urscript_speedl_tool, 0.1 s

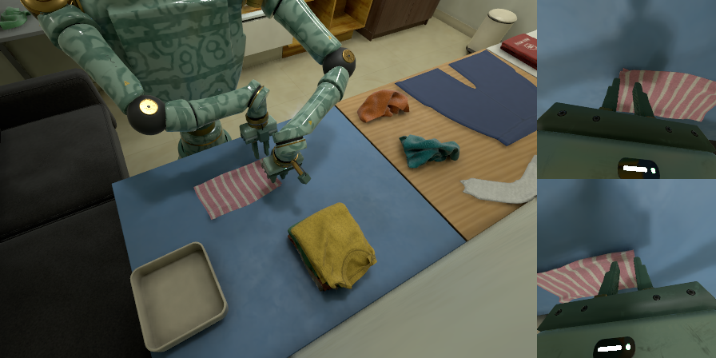R -10 697 577, 10 98 -19, 90 0 44, 26. L 44 697 478, -9 99 15, -90 -2 -44, 24. Base. Camera 746, 2 83 56, 100 -2 0

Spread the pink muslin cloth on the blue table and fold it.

speedl(in_tool([-0.011, 0.025, 0.059, 0.02, 0.10, 0.00]), a=5) # right
rq_move(195) # right
speedl(in_tool([0.006, -0.008, 0.053, -0.05, 0.05, 0.01]), a=5) # left
rq_move(200) # left
set_base([0.000, 0.000, 0.00])
